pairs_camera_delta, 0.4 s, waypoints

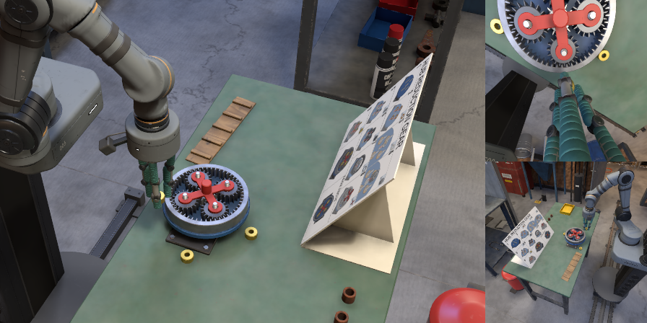R -172 68 1406, -3 72 70, 87 37 -34, 26. Base. Camera 1135, 3 -72 -70

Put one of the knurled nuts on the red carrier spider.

position x=+25 y=-12 z=+2 rotation rx=+1.3 ry=-29.0 rz=-27.8 grip=-6 | base forward=+0 left=+0 turn_left=+0.0
